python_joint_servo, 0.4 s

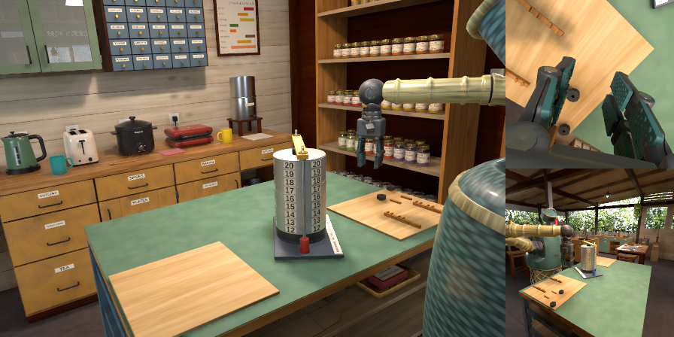R joints 125 49 65 96 -67 -90 -77, 758 -289 183, 0 1 -100, 87 49 0, 44. Torso joints 536. Camera -212 561 529, 88 -38 -27, -41 -91 -6
arm.servo_j([2.179, 0.847, 1.130, 1.677, -1.172, -1.564, -1.345])
arm.gripper.move(0.044)
torso.move(0.536)

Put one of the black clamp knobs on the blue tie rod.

arm.servo_j([2.096, 0.905, 1.093, 1.621, -1.258, -1.505, -1.602])
